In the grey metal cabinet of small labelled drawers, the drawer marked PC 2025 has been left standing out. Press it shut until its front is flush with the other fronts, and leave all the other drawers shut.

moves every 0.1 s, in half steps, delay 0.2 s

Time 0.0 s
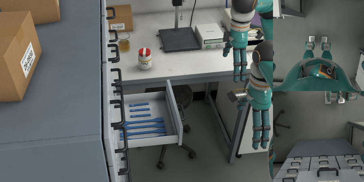C541 R576661464499600500509500400126t500425646i512574647m488574647e620634516 L573663397500600501491499600126t500575645i512426647m488426647e591626328

hold
R494510497499500505500
R484524496495500512500
R470544492492500518500
R455564486489502525500
R444576483488502528500
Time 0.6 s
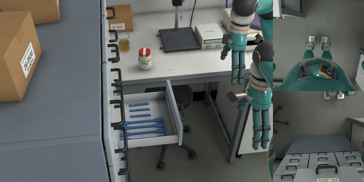C541 R572666463491600497509498400126t500425646i512574647m488574647e620637519 L573663397500600501491499600126t500575645i512426647m488426647e591626328

R439580482488500528500
R438582480487500530500
R434582480487502530500
R430576482486502529500
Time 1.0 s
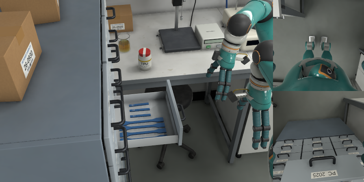C541 R559684459470595488509491401126t500425646i512574647m488574647e617645526 L573663397500600501491499600126t500575645i512426647m488426647e591626328

R426572483487502530500e477524513
R424560484487502530500
R426544487489500529500
R436526493490500527500
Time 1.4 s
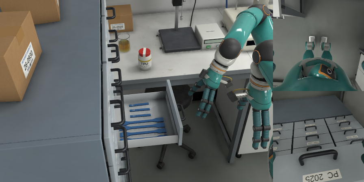C541 R542699454450585480511483402126t500425646i512574647m488574647e612649528 L573663397500600501491499600126t500575645i512426647m488426647e591626328

R451512496491500521500
R453502499494502517500
R446500499496504514500
R428500495498504513500
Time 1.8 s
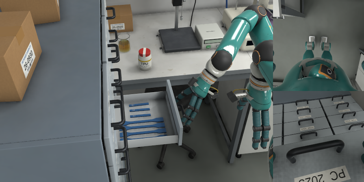C541 R530702453438574475514479403126t500425646i512574647m488574646e610648527 L573663397500600501491499600126t500575645i512426647m488426647e591626328

R411502493499504514500e462470453
R400502495499504514500e447490459
R398500494499504514500e438508469
R398500494498502513500m500498501e436518472
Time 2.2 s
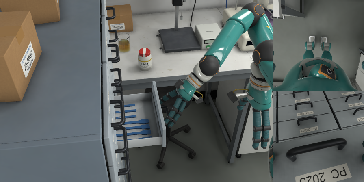C541 R511702451430567476514479403126t500425645i512574647m488575646e601643517 L573663397500600501491499600126t500575645i512426647m488426647e591626328

R399502493499502510500e437524471
R407502495499502510500e443528473
R419500496e451532479
R438498496e461528483
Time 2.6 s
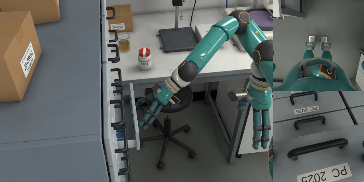C541 R489702449425561476514479403126t500425645i512574647m488575646e587648511 L573663397500600501491499600126t500575645i512426647m488426647e591626328

R455500498499500503500e470524487
R467500498m500498500e480514489
R474502499e485510490
R478498499
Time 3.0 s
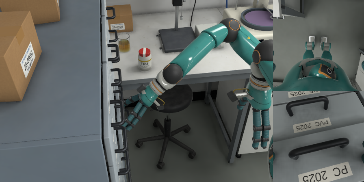C541 R478702448424560476514479403126t500425645i512574647m488574647e580653507 L573663397500600501491499600126t500575645i512426647m488426647e591626328

R483502498
R490500499m500501500
Rm500501500
hold
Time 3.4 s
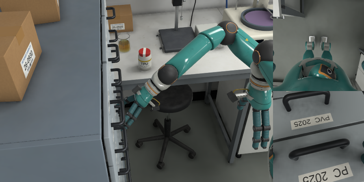C541 R475702448424560476514479403126t500424645i512574647m488573646e579654506 L573663397500600501491499600126t500575645i512426647m488426647e591626328

hold
R496500500
R513500502t500501501m500500501
R537500504
R569498509501500497500
R591498515m500499500
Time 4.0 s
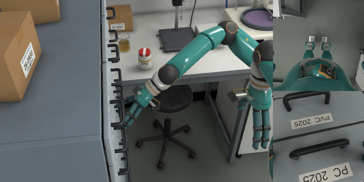C541 R477702448424560476514479403126t500425646i512574647m488575647e581653508 L572663397500600501491499600126t500575645i512426647m488426647e591626328

R601500520500498493500
R602502525501498490500
R588500526501498490500
R570500522501498490500t500500499
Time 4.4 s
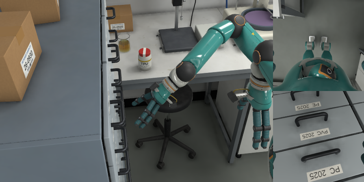C541 R497702452426562476514479403126t500425646i512574647m488573647e594653521 L573663397500600501491499600126t500575645i512426647m488426647e591626328

R542502513500498493500
hold
hold
hold
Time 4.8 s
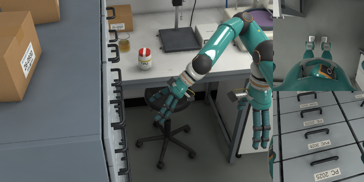C541 R510702456429566476514479403126t500426645i512574647m488574647e600656527 L573663397500600501491499600126t500575645i512426647m488426647e591626328

hold
hold
R500500500
hold
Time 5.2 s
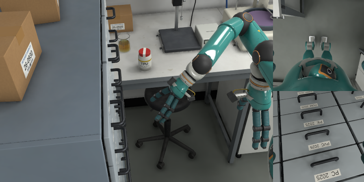C541 R510702456429566476514479403126t500425645i512574647m488574647e600656527 L573663397500600501491499600126t500575645i512426647m488426647e591626328

hold
hold
hold
hold
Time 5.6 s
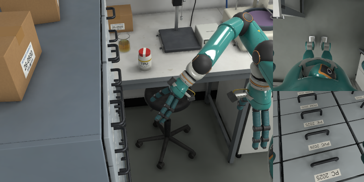C541 R510702456429566476514479403126t500425645i512574647m488574647e600656527 L573663397500600501491499600126t500575645i512426647m488426647e591626328

hold
hold
hold
hold
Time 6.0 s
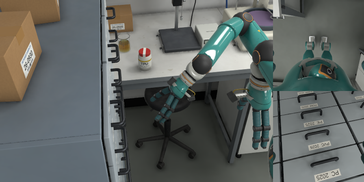C541 R510702456429566476514479403126t500425645i512574647m488574647e600656527 L573663397500600501491499600126t500575645i512426647m488426647e591626328

done
